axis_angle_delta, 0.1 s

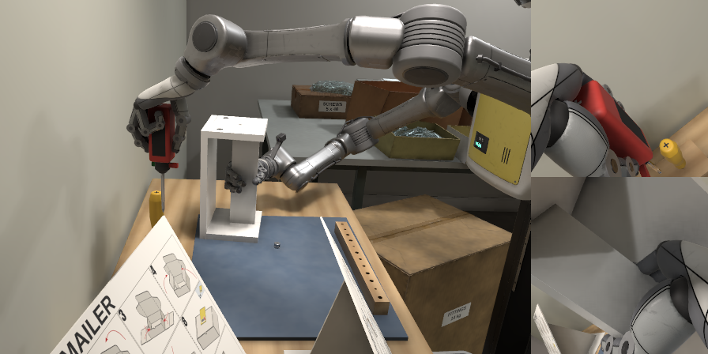R 700 -105 157, 3 100 -1, 100 -3 2, 20, tips 15 25 131, 24 66 131, 7 55 130, -11 65 130. L 883 106 311, -1 -8 -100, -98 22 -1, 35, tips 14 -25 134, 25 -76 136, 7 -76 135, -11 -46 60. Base. Camera 805 1023 590, -13 -93 -35, -99 12 6

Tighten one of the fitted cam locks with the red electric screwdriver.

right position: 0.0 0.0 0.1; rotation: -0.60 -0.80 0.03 1.0; gripper: 0.5; thumb: -0.5 4.2 -1.6; index: -0.1 -1.3 -0.3; middle: -0.1 -0.7 -0.3; ring: 0.0 -0.3 -0.1
left position: -1.4 -3.1 4.5; rotation: 0.02 0.03 -1.00 2.5; gripper: 2.1; thumb: 0.4 -4.7 -2.1; index: -0.3 2.7 -0.9; middle: -0.1 2.5 -1.0; ring: 0.0 0.0 0.0
base: 0.0 0.0 0.0
